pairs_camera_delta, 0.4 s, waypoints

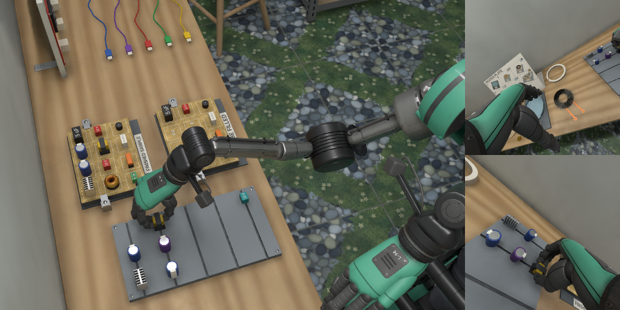R -161 137 1217, -1 58 81, -95 26 -19, 19, tips 15 30 124, 24 64 125, 6 63 126, -10 40 63, -21 39 57. L 196 210 870, 0 59 81, 87 -39 29, 96, tips 15 12 123, 21 -106 124, 4 -106 125, -13 -107 122, -28 -104 102. Base. Camera 1104, 1 -59 -81

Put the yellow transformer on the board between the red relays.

R: position x=+1 y=-17 z=-16 grip=-15 thumb thumb_x=+1 thumb_y=+16 thumb_z=-5 index index_x=-1 index_y=-7 index_z=-2 middle middle_x=+0 middle_y=-10 middle_z=-4 ring ring_x=+0 ring_y=+0 ring_z=-3 little little_x=+0 little_y=+0 little_z=-3 | L: position x=+0 y=+0 z=+0 | base forward=+0 left=+0 turn_left=+0.0
